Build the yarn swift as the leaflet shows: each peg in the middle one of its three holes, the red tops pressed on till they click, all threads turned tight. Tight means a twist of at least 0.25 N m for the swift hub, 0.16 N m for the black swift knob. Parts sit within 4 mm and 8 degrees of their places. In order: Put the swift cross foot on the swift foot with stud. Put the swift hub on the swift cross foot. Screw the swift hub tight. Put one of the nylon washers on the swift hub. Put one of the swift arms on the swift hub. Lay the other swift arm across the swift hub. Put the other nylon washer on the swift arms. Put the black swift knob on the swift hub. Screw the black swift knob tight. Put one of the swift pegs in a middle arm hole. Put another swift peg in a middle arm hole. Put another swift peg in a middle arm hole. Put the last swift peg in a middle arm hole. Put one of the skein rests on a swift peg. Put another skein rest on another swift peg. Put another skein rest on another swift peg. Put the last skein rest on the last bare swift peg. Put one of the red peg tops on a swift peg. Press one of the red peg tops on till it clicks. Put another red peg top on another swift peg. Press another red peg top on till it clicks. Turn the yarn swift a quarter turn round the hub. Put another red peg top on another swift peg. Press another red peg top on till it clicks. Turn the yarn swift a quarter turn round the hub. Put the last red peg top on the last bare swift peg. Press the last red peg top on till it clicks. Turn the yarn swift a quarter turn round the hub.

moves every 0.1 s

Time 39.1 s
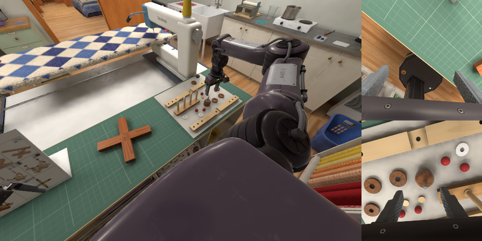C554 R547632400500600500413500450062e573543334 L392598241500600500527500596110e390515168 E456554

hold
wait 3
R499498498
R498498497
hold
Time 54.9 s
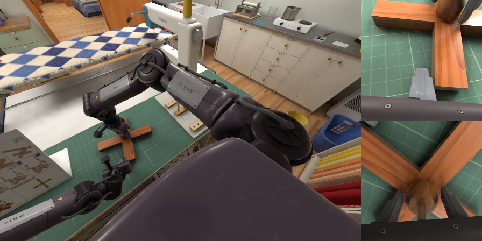C554 R416651330500600501404500526062e482545322 L419658296471571564591500542000e384562214 E456554

R502499499500443500500e500504500
R502499499500443500500e498500499
R502500500500443500500e498501498
R501499500500443500500e498502498
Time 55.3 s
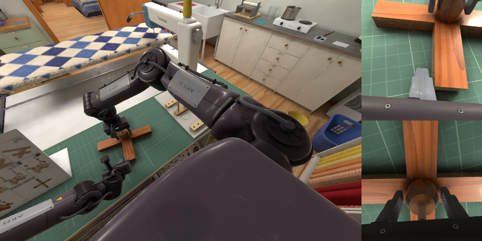C554 R416651329500600501418500443062e482545323 L419658296471571564591500542000e384562214 E456554

R501499499500443500500e498502499
R501499499500443500500e498502498
R501499500500443500500e498503498
R502500499500443500500e499504498
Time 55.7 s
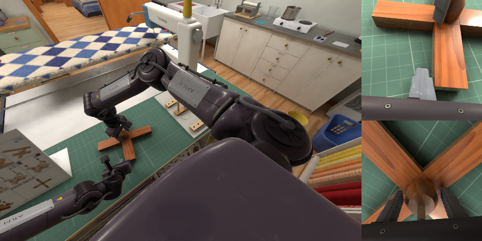C554 R416651329500600501490501400062e482545323 L419658296471571564591500542000e384562214 E456554

R502499500500444500500e499503498
R501499500500444499500e496505497
R501499500500443499500e496504497
R502499499500443500500e497502498 Le501499503
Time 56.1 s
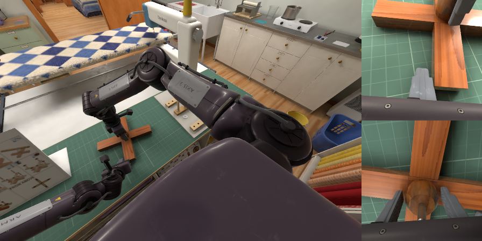C554 R416650330500600500570500428062e482544322 L419657296471571564591499542000e384561213 E456554

R502499499500443500500e497499498
R502499499500447500500
R502500499500467500500
hold
